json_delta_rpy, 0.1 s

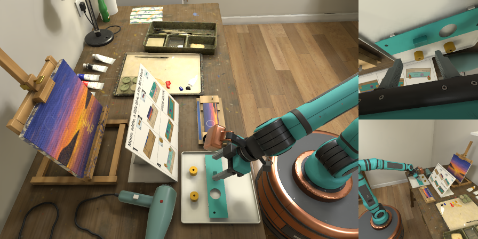R 643 31 64, 58 -16 -80, 30 95 3, 66. Base. Camera 811 361 763, -10 -62 -78, -98 21 -4

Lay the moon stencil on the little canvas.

{"arm": {"position": {"x": 0.2, "y": 2.8, "z": -0.1}, "rotation": {"roll": -0.4, "pitch": -0.3, "yaw": 0.8}}}
